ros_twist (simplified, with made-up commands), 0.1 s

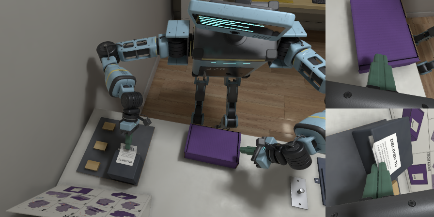R 553 -432 926, 67 -9 -74, 73 -11 67, 0. L 547 50 954, -34 -61 -72, -88 48 1, 0. Base. Camera 924 -173 1812, -54 -12 -83, -11 99 -7

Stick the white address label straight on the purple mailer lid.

right_twist: {linear: {x: -0.003, y: -0.001, z: 0.036}, angular: {x: 0.00, y: 0.00, z: 0.00}}
right_gripper: {position: 0.000}
left_twist: {linear: {x: 0.000, y: 0.000, z: 0.000}, angular: {x: 0.00, y: 0.00, z: 0.00}}
left_gripper: {position: 0.000}
cmd_vel: {linear: {x: 0.000, y: 0.000}, angular: {z: 0.00}}
